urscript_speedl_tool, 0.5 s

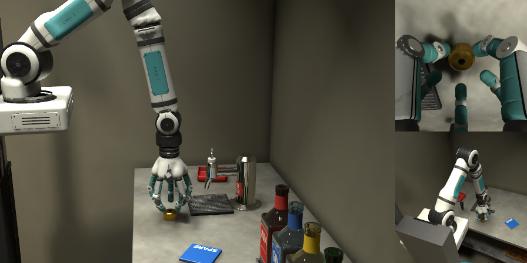R -83 571 1305, 0 100 0, -61 0 79, 56, tips 0 -36 147, 34 -11 146, 21 29 146, -21 29 146, -35 -12 146. Camera 623, 0 26 97, 100 0 0

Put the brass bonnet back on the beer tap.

speedl(in_tool([-0.004, 0.000, 0.067, 0.00, 0.00, 0.00]), a=5)
rq_move(165)
set_thumb([0.000, 0.000, 0.000])
set_index([0.000, 0.000, 0.000])
set_middle([0.000, 0.000, 0.000])
set_ring([0.000, 0.000, 0.000])
set_little([0.000, 0.000, 0.000])
